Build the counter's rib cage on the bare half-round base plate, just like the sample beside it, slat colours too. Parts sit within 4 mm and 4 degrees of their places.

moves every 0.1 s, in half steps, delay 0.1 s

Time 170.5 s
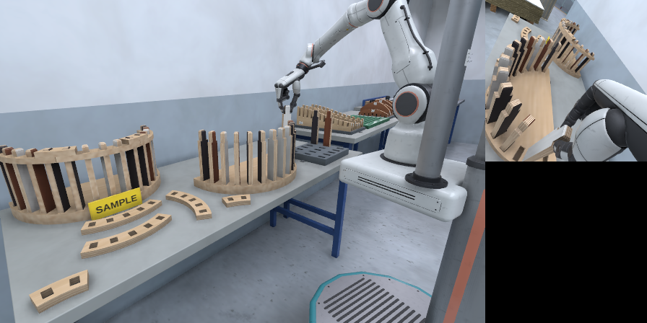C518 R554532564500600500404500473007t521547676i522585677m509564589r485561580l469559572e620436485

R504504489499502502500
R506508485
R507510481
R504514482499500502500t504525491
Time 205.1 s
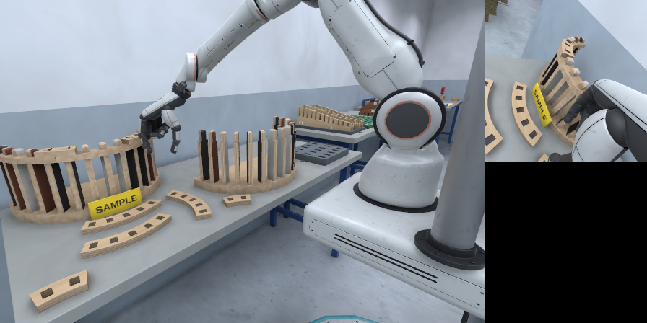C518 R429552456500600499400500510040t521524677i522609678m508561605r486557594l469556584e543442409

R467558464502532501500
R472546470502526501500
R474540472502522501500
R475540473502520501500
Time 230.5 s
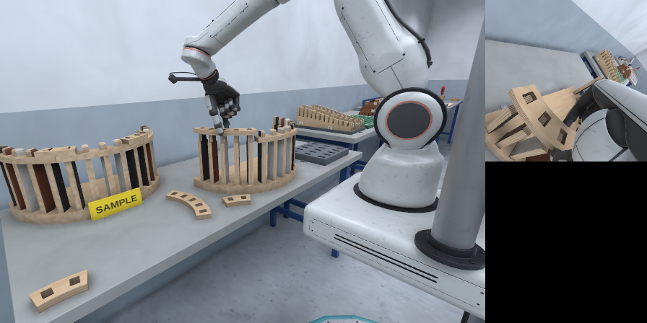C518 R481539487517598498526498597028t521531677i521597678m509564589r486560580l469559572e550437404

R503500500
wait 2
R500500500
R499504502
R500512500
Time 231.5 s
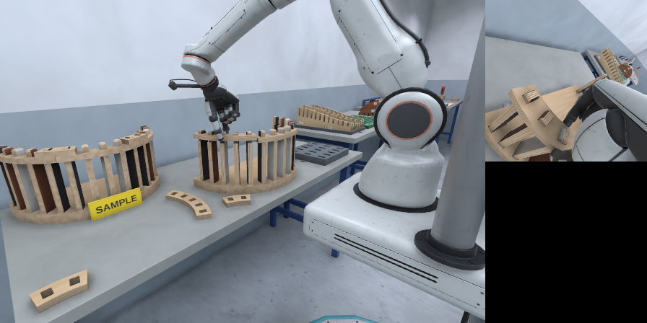C518 R481545487517598498526498597028t521531677i521597678m509564589r486560580l469559572e548438405

R506508499
R504502501
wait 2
Rt501507499i501494499
R503498500t501500500i500499500
R503496500t500499500i500501500
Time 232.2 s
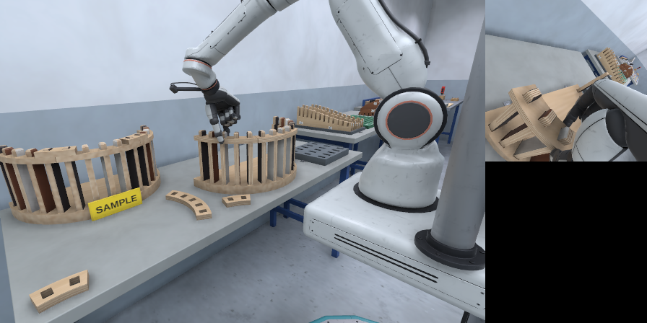C518 R481547487517598498526498597030t522530677i521598678m509564589r486560580l469559572e547438405

Rt500499500i500502500
R503494500t500498500i500502500
Rt500498500i500503500
Rt500493500i500509500m500498506r500500504l501498504
Rt500495500m500497510r500498505l500498504
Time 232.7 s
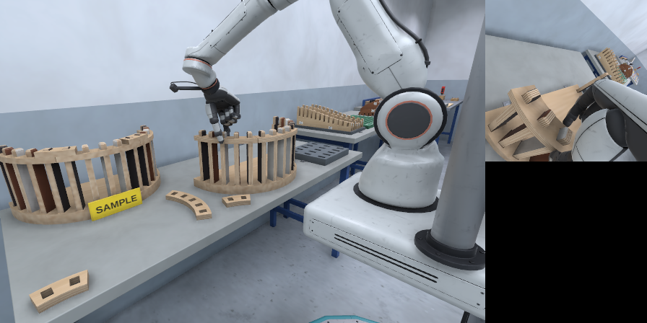C518 R481546487517598498526498597034t521527677i521601678m509564589r486560580l469559572e548438405

Rt500498500m500497511r500497511l501497508
Rm500500509r500498508l500499505
R501494498m499501506r500500506l501500504
R501482498t500501500r500500503l501500502
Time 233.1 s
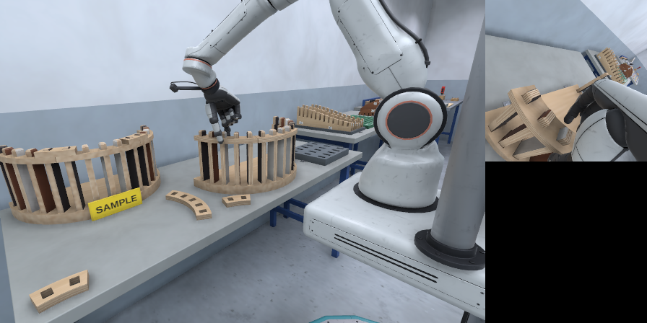C518 R481546487517598498526498597039t522524677i521608678m509561602r486557590l469556580e548438405

R501466498m500500502r500500503l501500502
R502448494500502500500l500500502
R502438487499504502500t500499500l500500502
R499446470500508503500i500501500
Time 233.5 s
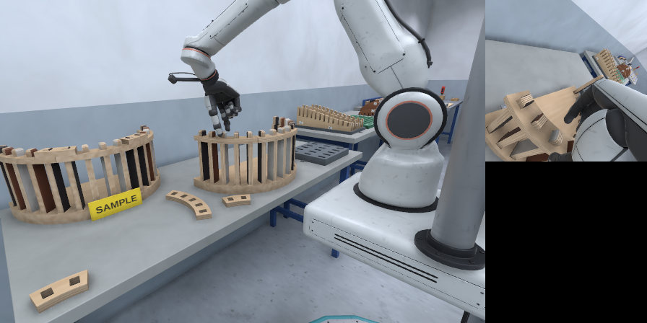C518 R481537486517599498527497596039t522525677i521609678m509562605r486557594l469556583e550437404

R496464450500516503500l501499501
R492486428501522506500l501499501
R487502418501526508500
R482524421500528507500
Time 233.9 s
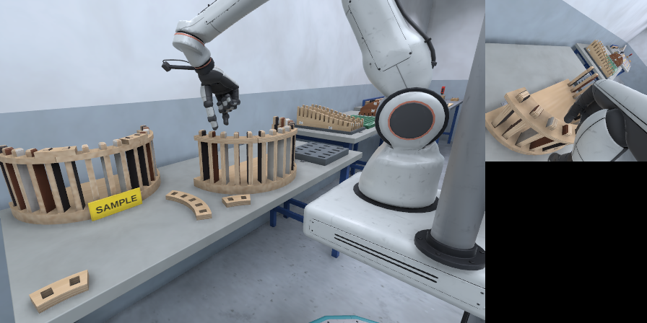C518 R479531474512599497539498592040t521524677i521609678m509562605r486557594l470555584e552434399

R475546435501526506500
R470570456499522504500
R464584475499518504500
R462590488500514503500
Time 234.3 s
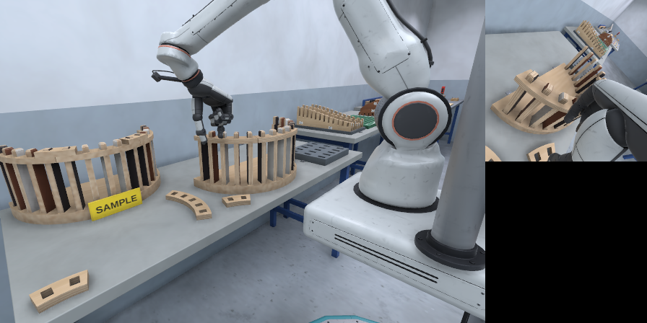C518 R472543461506600497556499583040t521524677i521609678m509562605r486557594l470555584e546437397

R461592492500512503500
R463592493501512506500
R463592493501512506500
R463590493503512507500
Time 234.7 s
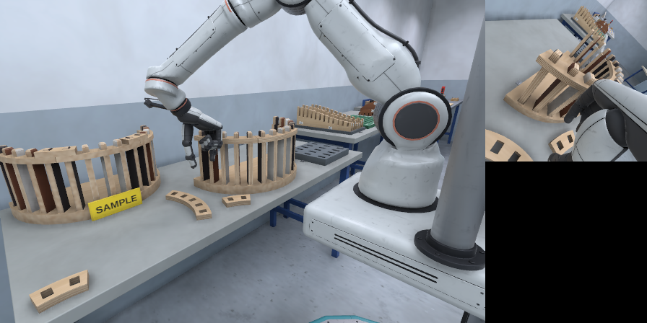C518 R463563459504600498564499577040t522524677i521609678m509562605r486557594l470555584e532448401

R462588495503512507500
R466580496502512504500
R473566496502510504500
R481548496
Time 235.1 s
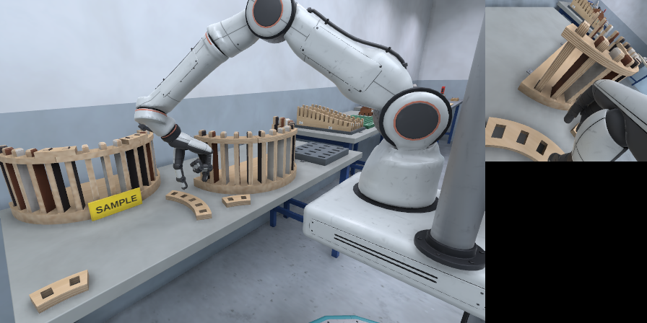C518 R455582458502600500571499571040t522524677i521609678m509562605r486557594l470555584e519461403

R488530499500504503500
R496512499
hold
hold
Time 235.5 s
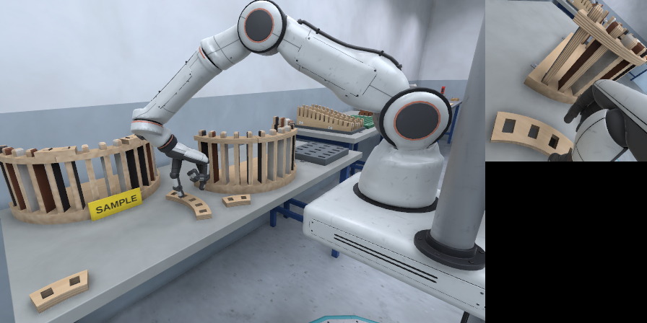C518 R452589458501600500573499569040t522524677i521609678m509562605r486557594l470555584e515468404

hold
R502510501
R503524500
R503534500
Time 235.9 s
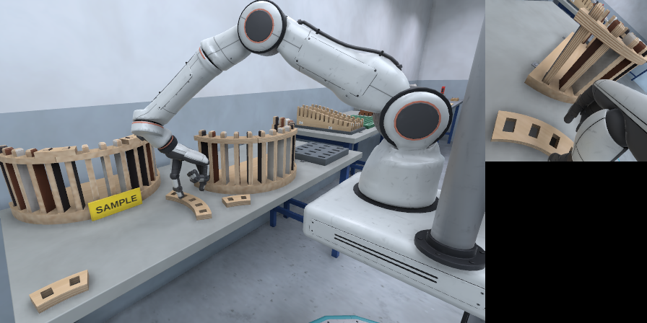C518 R452590458501600500572499569040t522524677i521609678m509562605r486557594l470555584e515468404

R503538500500498503500t500504500i500496500
R502532501t500506500i500494500
R503524500t500506500i500494500
R503512500t500505500i500494500
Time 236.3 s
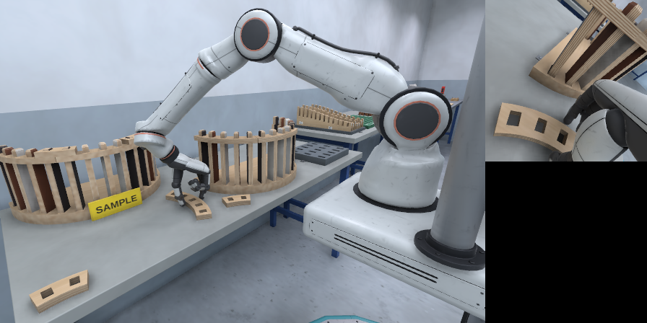C518 R453598458500600500572500570034t522528677i521605678m509562605r486557594l470555584e513472405

Rt500505500i500494500
Rt499505500i500494500
R501504498t500499500i500493500
Ri500492500
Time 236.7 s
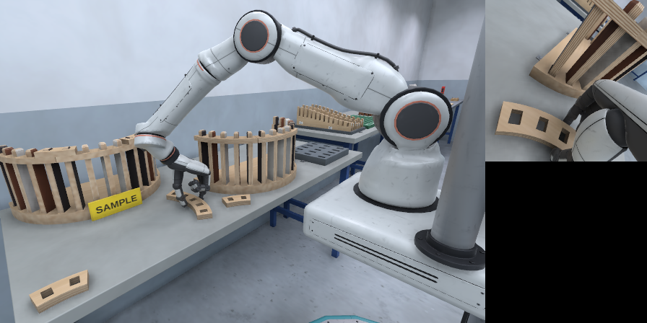C518 R453599458500600501572499569028t521533677i521603679m509561605r486557594l470555584e513473405

hold
Rt500506499i501493498
Rt501511498i502489497m500500497r500501497l500501497
Rt501515497i502485496m500499495r500500496l501500496
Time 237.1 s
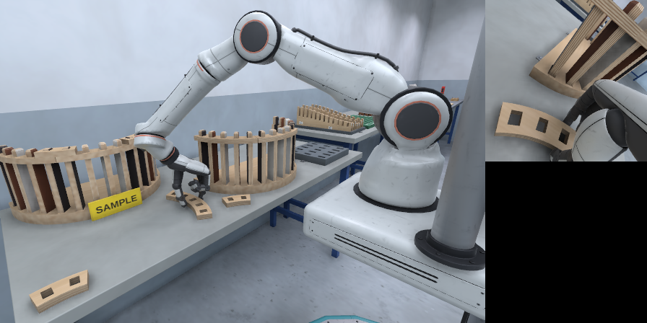C518 R453599458500600501572499569027t521532677i521600678m509561605r486557594l470555584e512473405

Ri502485497r500500496l501501496
Rm500500495r500500496l501501496
Rm500500495r500500496
Rr500501496l500501497
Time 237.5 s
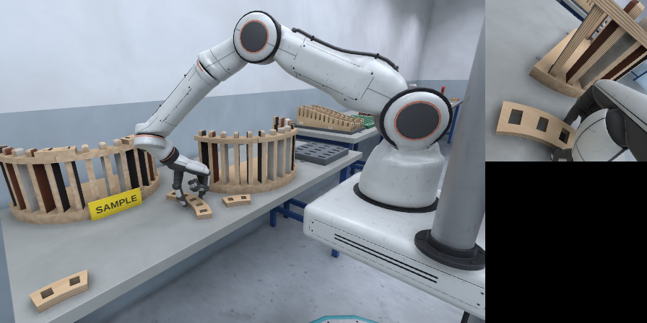C518 R453599458500600501572499569025t522534676i521600678m509561598r486557588l470557579e512473405

Rm500500496r500501496l500501497
Rm500500496r500501496l500501497
hold
R501500498m500501497r500501496l500501497
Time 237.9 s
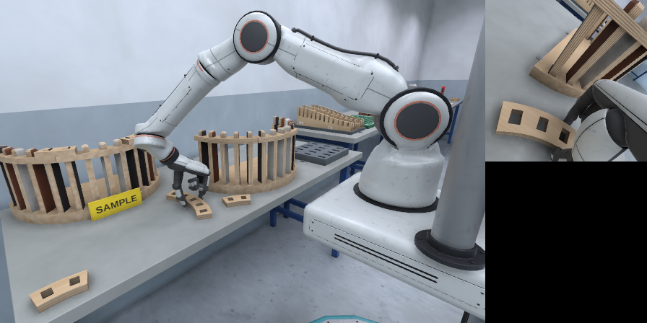C518 R453599458500600501572499569025t522534676i521600678m509561593r486558583l470558575e512473405

R501486498
R504464498
R503434500m500502498r499502499
R503410500
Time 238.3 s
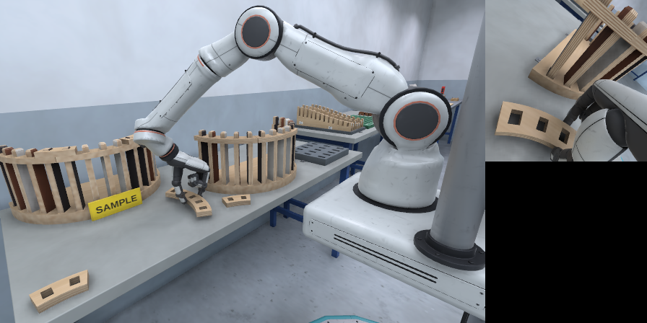C518 R452594458500600501572500570026t522534676i521600678m509562591r486559580l469559573e514471404

R503396500
R503390500
R503386500
R503390500
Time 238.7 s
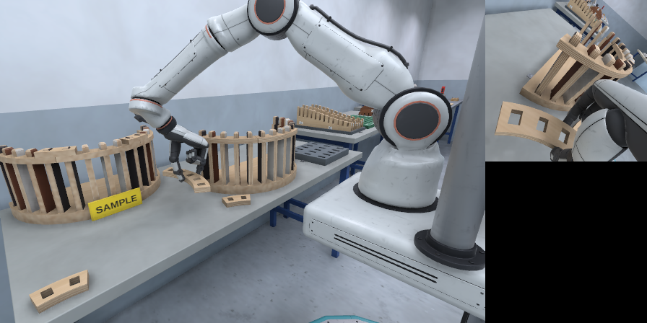C518 R452571458499600500572500570027t522534676i521600678m509564589r486560580l469559573e520460402

R503388500
R504388501
R511392508498502499500
R521400519
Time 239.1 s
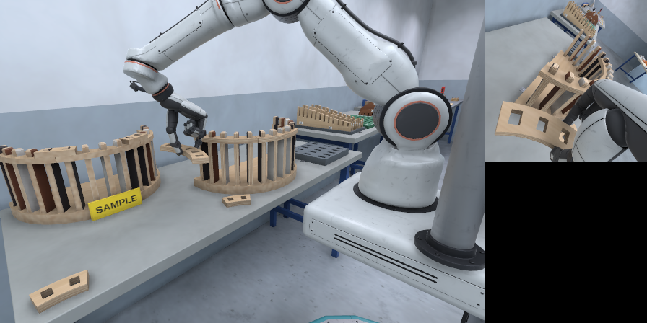C518 R453547458499600500572500569027t522534676i521600678m509564589r486560580l469559573e527452400

R539420538498506499500
R557444555500508500500
R572470568500510500500
R577488574501510498500
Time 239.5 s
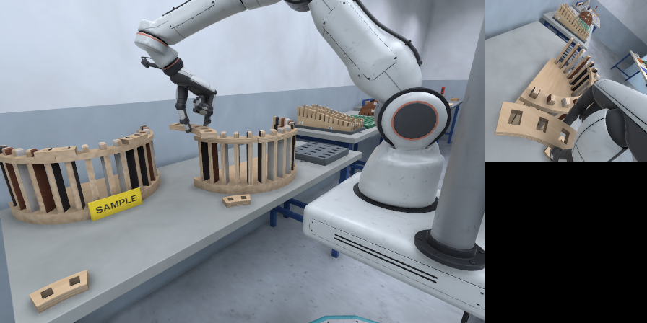C518 R462531467499600500575501566027t522534676i521599678m509564589r486560580l469559573e535446402

R581496579501512498500
R579498578501512498500
R581498577501512498500
R581498577501512498500
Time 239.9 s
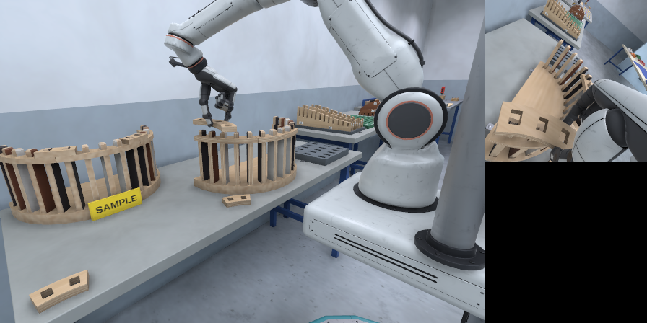C518 R479531485500600499581501559027t522534676i521599678m509564589r486560580l469559573e542442407

R579498578501512498500
R579500578503510500500
R578500577503510500500
R578498577501512498500
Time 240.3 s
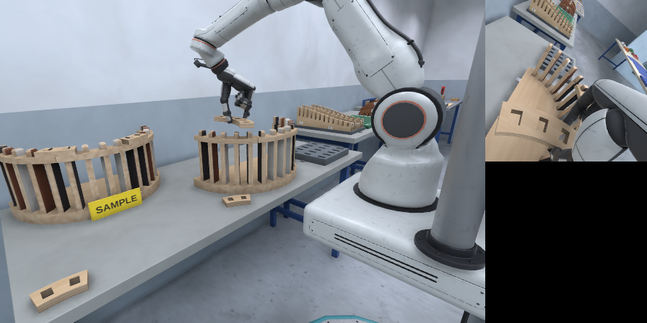C518 R497531502499600500585501552027t522534676i521599678m509564589r486560580l469559573e548441413

R578498577501512498500
R578498577503510500500
R579496575503510500500
R577496574503510500500
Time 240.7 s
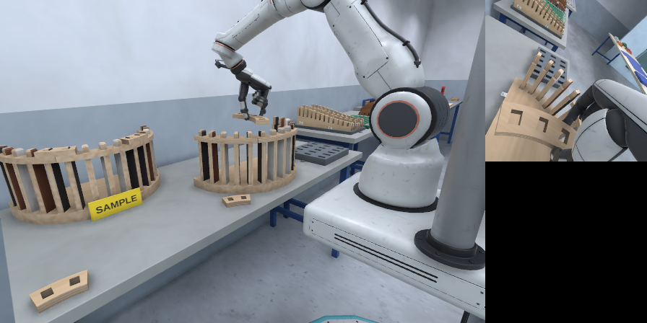C518 R514531520500600499589501545027t522534676i521599678m509564589r486560580l469559573e552443421

R578498577503512500500
R578498577500512500500
R578498577500512500500
R578498577503510500500
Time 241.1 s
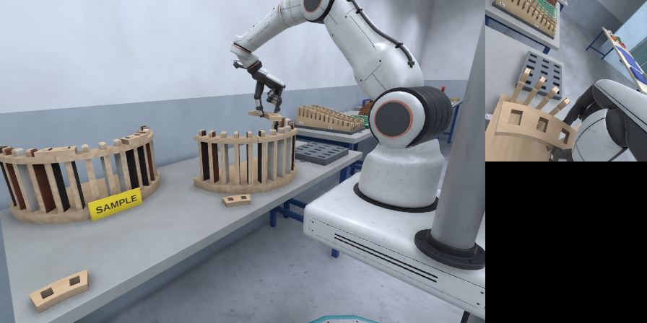C518 R531531537499600499593501537027t522534676i521599678m509564589r486560580l469559573e556448431

R576496576503510500500
R574496572503510500500
R564498562503508500500
R550502550503508500500
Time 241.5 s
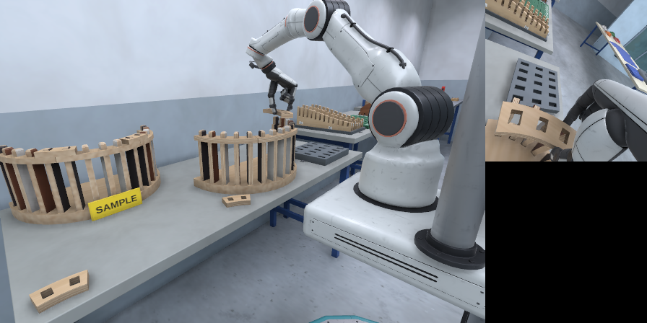C518 R548531553499600499596501529027t522534676i521599678m509564589r486560580l469559573e559457443

R528510530
R515518513
R503510502
hold
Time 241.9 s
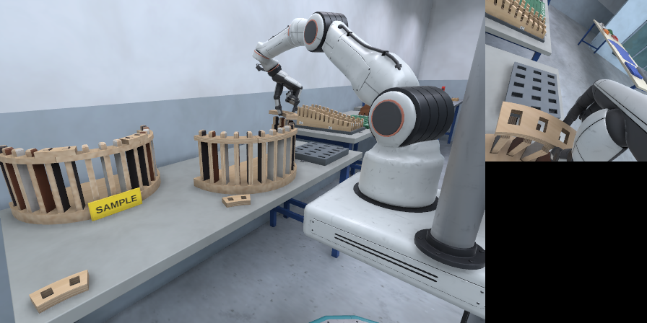C518 R554534560499600499596501527027t522534676i521599678m509564589r486560580l469559573e561463449

R500498497
hold
hold
R501498498
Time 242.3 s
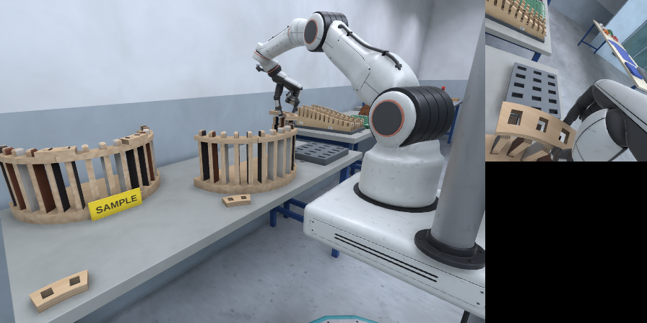C518 R554535560500600500596500527027t522534676i521599678m509564589r486560580l469559573e561463449

R501502498500502500500
R501506498
R503508500
R501506498
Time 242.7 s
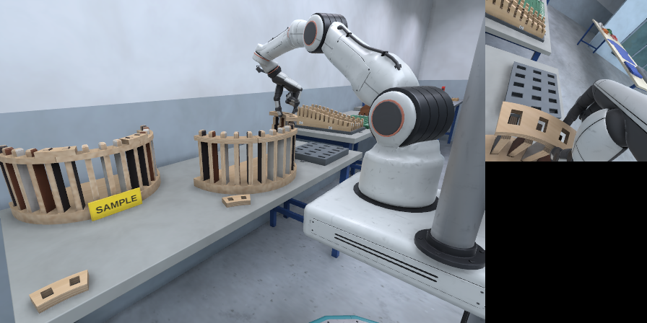C518 R554536560500600500597500526027t522534676i521599678m509564589r486560580l469559573e561464449

R502508497
R501510496
R500510497
R500510497
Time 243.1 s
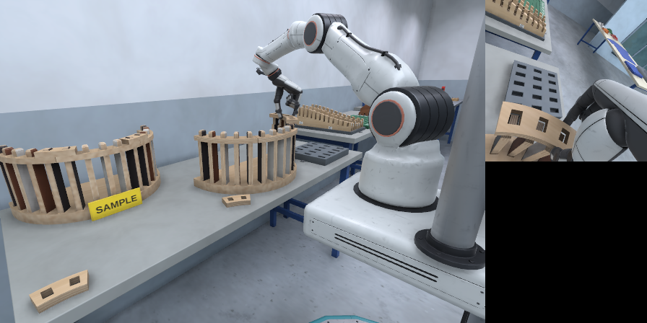C518 R554538560500600500597500526027t522534676i521599678m509564589r486560580l469559573e561464449

R501510498
R501506498
hold
hold
